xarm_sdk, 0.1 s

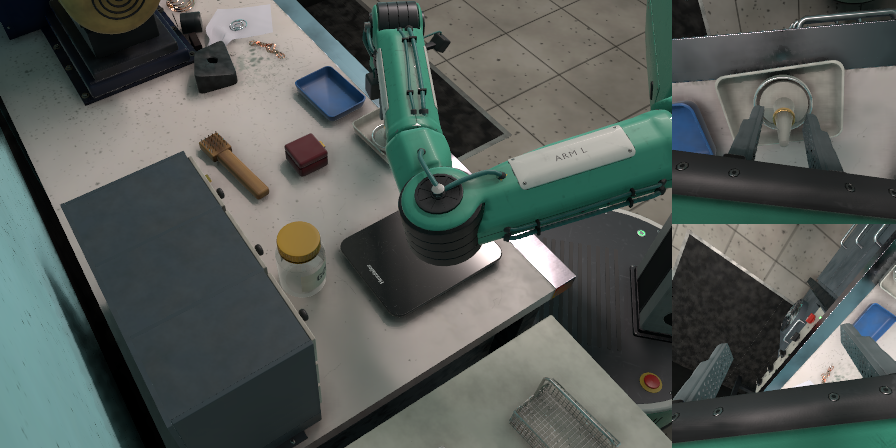R 530 -238 302, 0 0 -100, 0 100 0, 110. L 546 68 50, 0 0 -100, -50 86 0, 40. Camera 433 927 893, 15 -58 -80, -97 -22 -2
right.set_servo_cartesian([530.5, -237.6, 301.7, 179.9, 0.1, -179.9])
right.set_gripper_position(850)
left.set_servo_cartesian([546.3, 67.8, 49.7, 179.9, 0.1, -149.7])
left.set_gripper_position(310)

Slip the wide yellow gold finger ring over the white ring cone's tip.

right.set_servo_cartesian([530.3, -237.6, 301.8, 179.9, 0.1, -179.9])
left.set_servo_cartesian([546.1, 67.9, 52.4, 179.9, 0.1, -149.7])
